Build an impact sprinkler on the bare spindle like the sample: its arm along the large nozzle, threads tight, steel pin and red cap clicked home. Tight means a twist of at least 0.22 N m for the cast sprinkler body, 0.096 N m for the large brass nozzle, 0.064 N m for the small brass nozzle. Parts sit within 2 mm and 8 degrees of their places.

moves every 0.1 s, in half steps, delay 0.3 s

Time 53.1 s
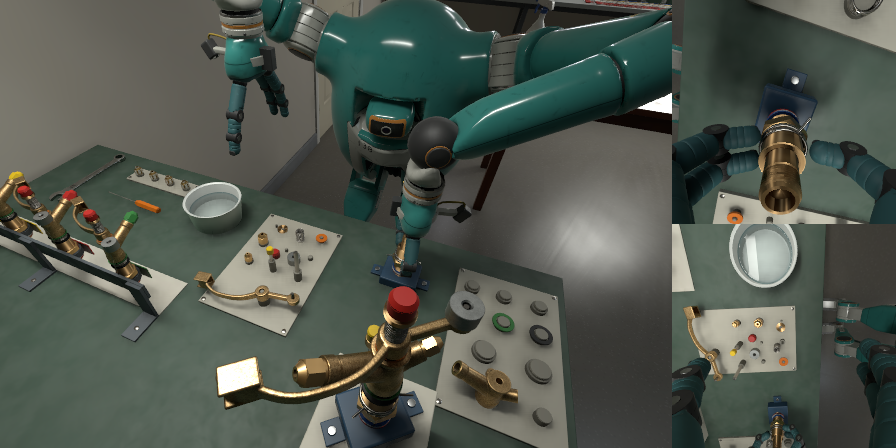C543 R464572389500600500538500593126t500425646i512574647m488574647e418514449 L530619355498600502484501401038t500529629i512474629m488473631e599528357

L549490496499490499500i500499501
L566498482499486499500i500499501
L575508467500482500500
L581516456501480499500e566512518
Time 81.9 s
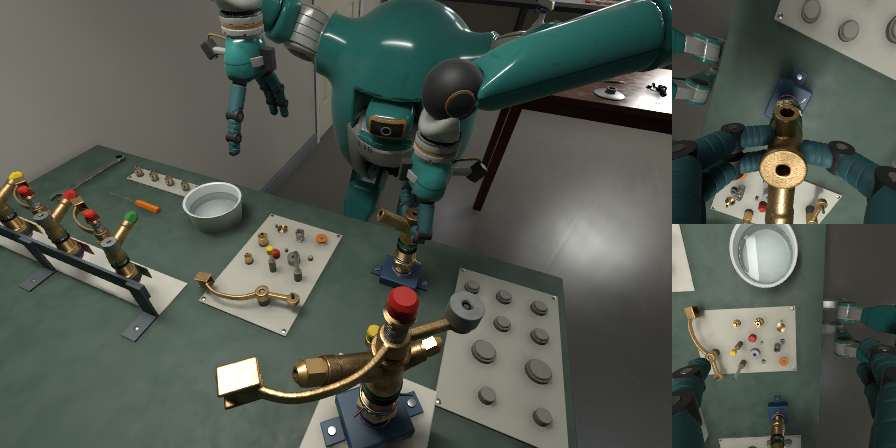C543 R464572389500600500538500593126t500425646i512574647m488574647e418514449 L531600355498600505496504400019t500520629i512485631m488483632e604521361

L500498500t500490496i500510494m500513492
L500500500500500500500t500497499i500504498m500505498
Lt500501500i500499500m500499500
L500498500t500502500i500498500m500498500
L500496500t500503500i500496500m500496500
L500492500t500504500i500495500m500495500
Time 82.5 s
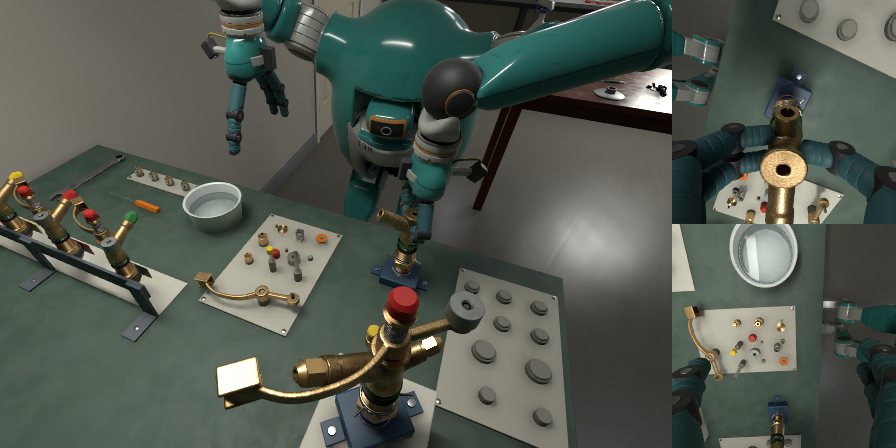C543 R464572389500600500538500593126t500425646i512574647m488574647e418514449 L531600355498600504495504400020t500521629i512485631m488483632e604521361

L500486500t500511500i500486499m500488499
L500480500t500508501i500488499
L501480501m500493499
L501482501t500501500i500497500
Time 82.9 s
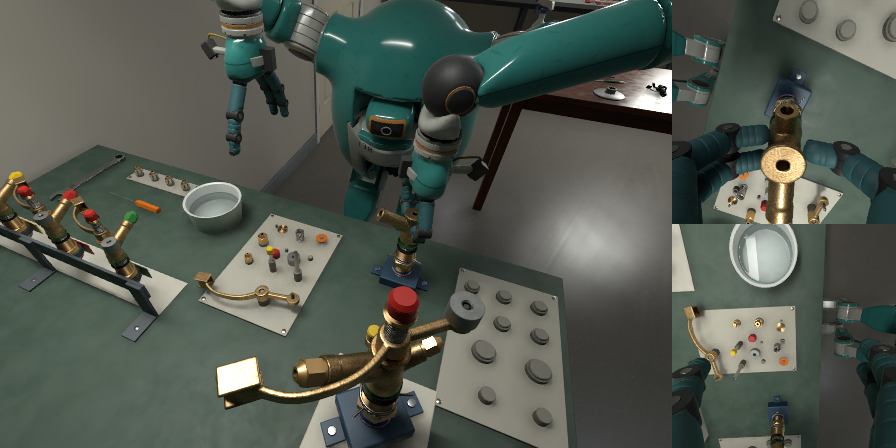C543 R464572389500600500538500593126t500425646i512574647m488574647e418514449 L531599355498600505495505400028t500525629i512480632m488479632e604520361

L500490500i500499500
Lm500500499
hold
hold
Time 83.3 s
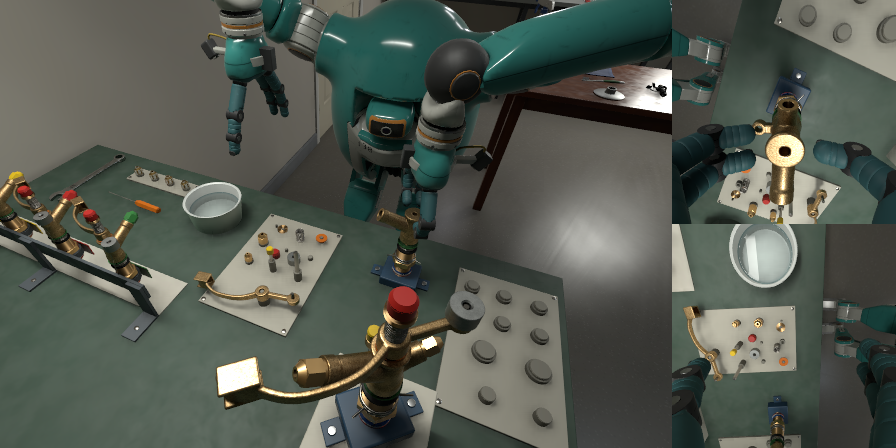C543 R464572389500600500538500593126t500425646i512574647m488574647e418514449 L531594355498600505495504400045t500532630i512470631m488470631e605519362

hold
Lt500504506i500495506m500495506
Lt500517514i500481514m500481514
Lt500532516i500466516m500466516
Lt500537510i500463510m500463510
hold
Lt500514498i500489499m500488499
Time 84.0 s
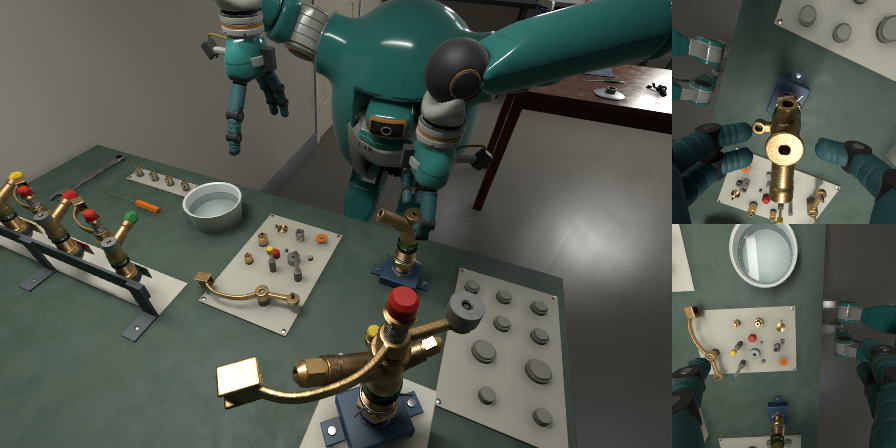C543 R464572389500600500538500593126t500425646i512574647m488574647e418514449 L531594355498600505495505400066t500541640i512458641m488458641e604519362

Li500497499
Lm500499500
Rt500504500i500496500m500496500 L497500503t500501500
Rt500512500i500488500m500488500 L482498513
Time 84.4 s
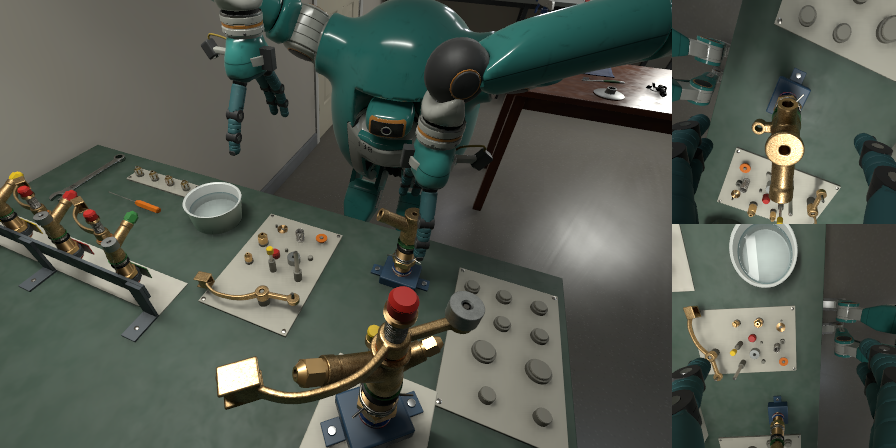C543 R464572389500600500538500593126t500425646i512574647m488574647e418514449 L531595355498600505495505400126t500574646i512427647m488427647e604519362

L465496527e465484501
Rt500510499i500490499m500490499 L458496545
Rt500507499i500490499m500490499 L462496564
Rt500506500i500489500m500489500 L473498581
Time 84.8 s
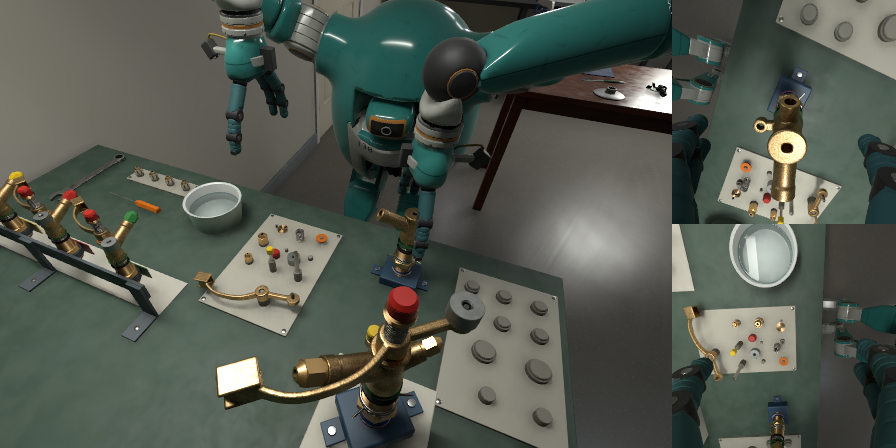C543 R464572389500600500538500593122t500430646i512569647m488569647e418514449 L529594356498600505496505400126t500575645i512426647m488426647e603519362

Rt500506500i500488500m500488500 L486496588
Rt500506500i500487500m500487500 L514498585
Rt500507500i500488500m500488500 L545500573t500498501e531480517
Rt500508500i500488500m500488500 L572500541
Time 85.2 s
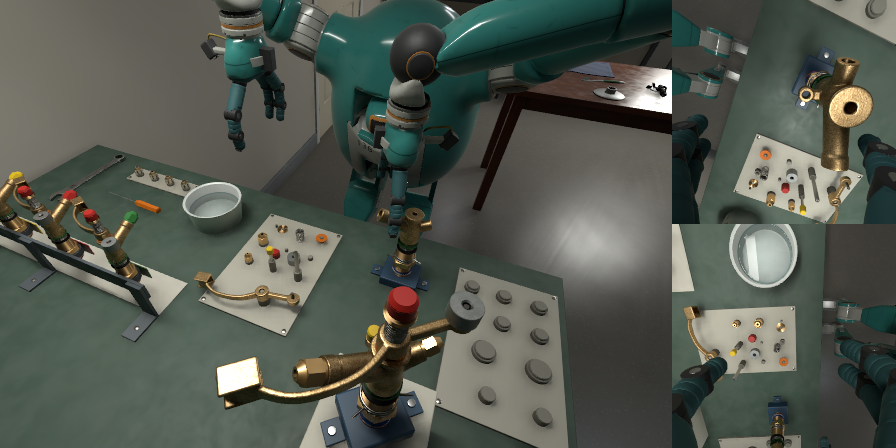C543 R464572389500600500538500593096t500441645i512555646m488555646e418514449 L521594369498600505496504400126t500575645i512426647m488426647e595514363

Rt500509500i500488500m500488500 L586502507t500497501
Rt500509500i500488500m500488500 L579502469
Rt500509500i500488500m500488500 L561502439
Rt500509500i500488500m500488500 L525500421
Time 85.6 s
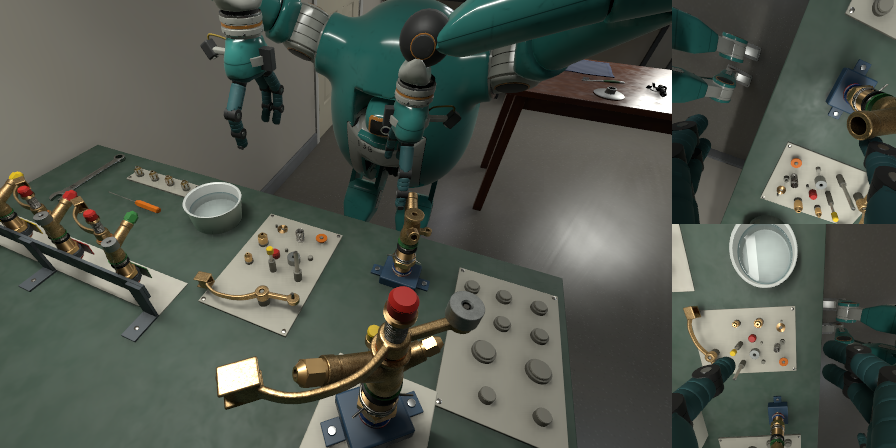C543 R464572390500600500538500593071t500450646i512539647m488539647e418514449 L532593384497600504495504400126t500576645i512426647m488426647e606512367

Rt500512500i500495500m500495500 L489500415e492510492
Rt500512500i500495500m500495500 L450500431t500502499
Rt500512500 L425500456t500503499
Rt500502499 L415500494
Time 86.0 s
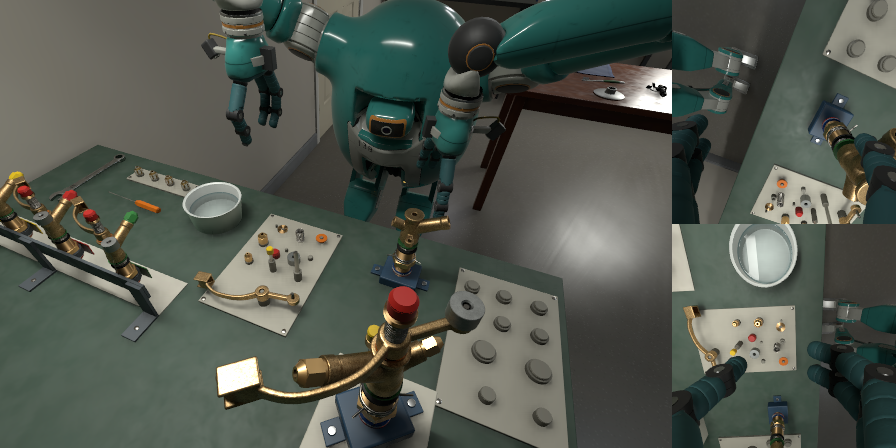C543 R464572389500600500538500593047t500461646i512525647m488525647e418514449 L542594371497600505495505400126t500572646i512426647m488426647e615517367

Rt500511497i500489497m500489497 L421500531
Rt500503500i500499500m500499500 L445500564t500501500
Rt500511498i500493498m500493498 L473500583e463474511
Rt500500501i500505501m500505501 L514500582e497474517
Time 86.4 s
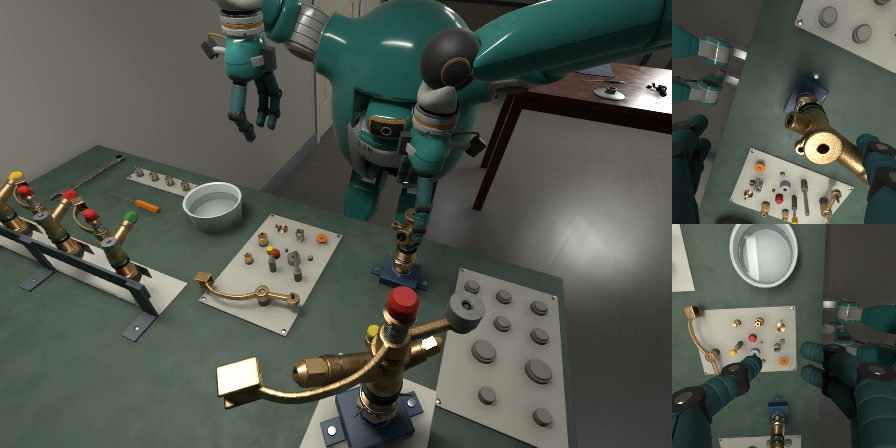C543 R464572389500600500538500593033t500472645i512522647m488522647e418514449 L526594365498600505496505400126t500575645i512426647m488426647e598516363

Rt500500501i500504501m500504501 L548500571
L575502538t500498501
L586500504t500497501
L579502466t500497501
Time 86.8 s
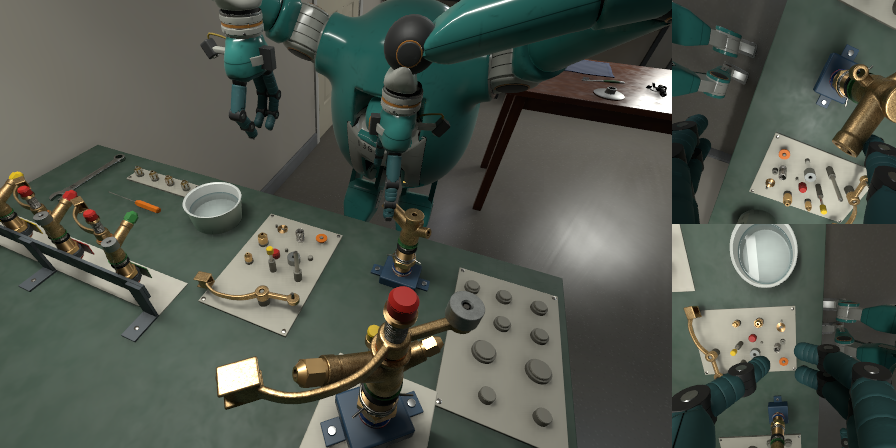C543 R464572389500600500538500593020t500480644i512517645m488517645e418514449 L522594379498600504495504400126t500578645i512426647m488426647e594511365

L557502438
L521502419e531520500
L486500415e490508490
L450498434t500502499
